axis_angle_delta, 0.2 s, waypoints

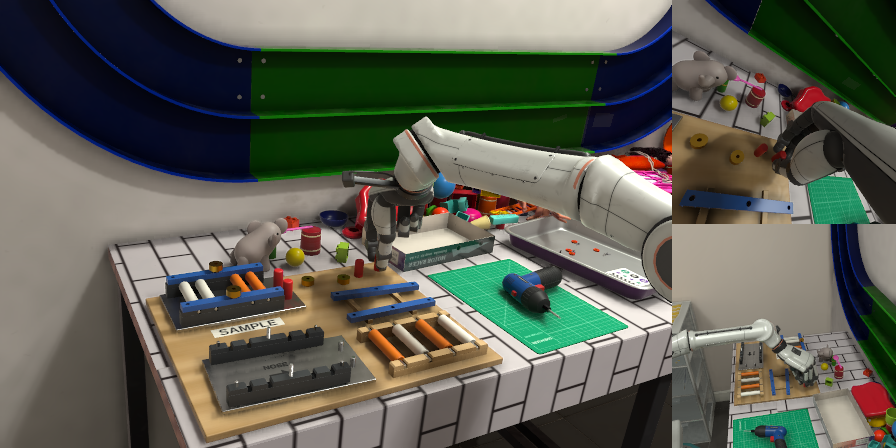R 763 -52 55, 6 -5 -100, 85 -51 8, 7, tips 22 53 177, 34 83 178, 9 80 178, -14 57 90, -30 56 82. Camera -23 685 539, 73 -58 -37, -60 -80 7

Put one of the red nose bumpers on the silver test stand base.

position: -1.0 1.1 2.6; rotation: 0.00 0.02 1.00 5.3; gripper: 0.0; thumb: 0.0 0.6 -0.2; index: -0.1 -0.5 -0.1; middle: 0.0 -0.3 -0.1; ring: 0.0 0.0 -0.4; little: 0.1 0.1 -0.3
